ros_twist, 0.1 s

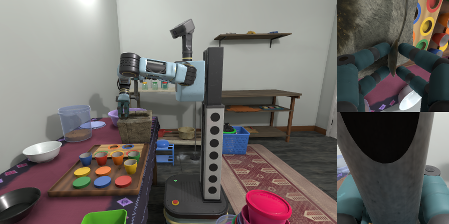R 525 -322 1076, 95 31 -5, 31 -95 0, 0, tips 19 12 115, 19 -17 84, -19 -20 80, -19 10 103. L 435 153 861, -3 47 -88, -13 87 47, 9, tips 18 14 128, 19 -11 128, -19 -12 128, -19 12 128. Base. Camera 118 1118 1106, 5 -97 -22, -100 -5 -2

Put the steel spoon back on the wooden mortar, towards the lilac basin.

right_twist: {linear: {x: 0.000, y: 0.000, z: 0.000}, angular: {x: 0.00, y: 0.00, z: 0.00}}
right_gripper: {position: 0.000}
right_thumb: {thumb_x: 0.000, thumb_y: 0.000, thumb_z: 0.000}
right_index: {index_x: 0.000, index_y: 0.000, index_z: 0.000}
right_middle: {middle_x: 0.000, middle_y: 0.000, middle_z: 0.000}
right_ring: {ring_x: 0.000, ring_y: 0.000, ring_z: 0.000}
left_twist: {linear: {x: 0.000, y: 0.000, z: 0.000}, angular: {x: -0.13, y: 0.02, z: 0.00}}
left_gripper: {position: 0.062}
left_thumb: {thumb_x: 0.000, thumb_y: 0.047, thumb_z: 0.012}
left_index: {index_x: 0.000, index_y: -0.056, index_z: 0.011}
left_middle: {middle_x: 0.000, middle_y: -0.055, middle_z: 0.013}
left_ring: {ring_x: 0.000, ring_y: 0.047, ring_z: 0.011}
cmd_vel: {linear: {x: 0.000, y: 0.000}, angular: {z: 0.00}}
